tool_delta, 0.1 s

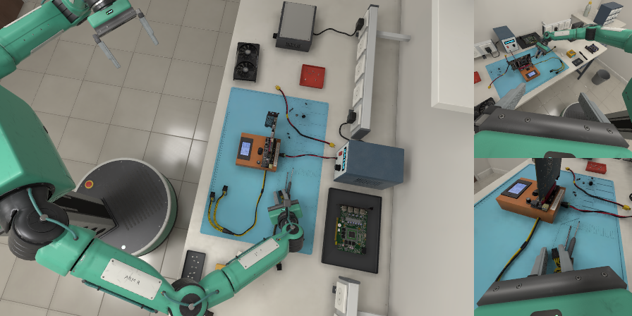R 159 1096 170, -7 63 77, 95 -19 24, 23. L -278 680 493, 47 63 -63, -82 3 -58, 110. Camera 1116, 0 96 27, 100 0 0

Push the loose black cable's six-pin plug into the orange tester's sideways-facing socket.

R493501496500499500499 L500500500500500500500
